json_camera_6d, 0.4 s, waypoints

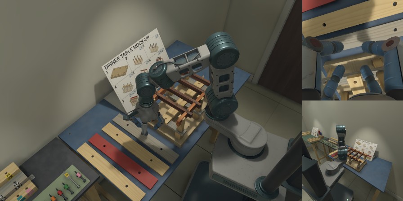R -16 112 1103, 2 65 76, 17 -75 63, 54, tips 0 -37 157, 37 0 157, 0 37 157, -36 0 157. Base. Camera 1881, 0 -65 -76
{"arm": {"position": [-0.016, 0.112, 1.103], "rotation": [-0.985, -0.118, 0.123, 0.169, -0.755, 0.634], "gripper": 0.054, "thumb": [0.000, -0.037, 0.157], "index": [0.037, 0.000, 0.157], "middle": [0.000, 0.037, 0.157], "ring": [-0.036, 0.000, 0.157]}, "base": [0.000, 0.000, 0.000]}

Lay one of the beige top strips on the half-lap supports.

{"arm": {"position": [-0.085, 0.203, 1.161], "rotation": [-0.995, 0.076, -0.062, -0.098, -0.761, 0.641], "gripper": 0.054, "thumb": [0.000, -0.038, 0.157], "index": [0.037, 0.000, 0.157], "middle": [0.000, 0.037, 0.157], "ring": [-0.036, 0.000, 0.157]}, "base": [0.000, 0.000, 0.000]}
